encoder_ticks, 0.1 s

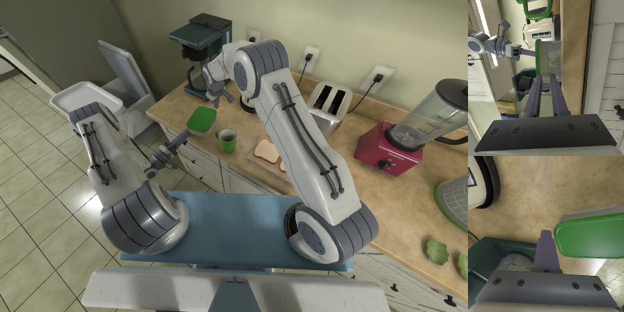R joints -30 58 68 -10 34 -14, 846 117 75, 35 10 -93, -74 63 -22, 0. L joints 43 85 106 -82 -101 79, 699 249 33, 78 -60 16, 13 -9 -99, 16. Torso joints 805. Camera 228 3 621, 51 2 -86, 4 -100 0
1705,2705,2816,1937,2439,1887,0,2532,3015,3250,1114,902,2949,16,805

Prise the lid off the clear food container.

1695,2678,2801,2008,2516,1842,0,2547,2932,3330,1113,977,2955,16,805
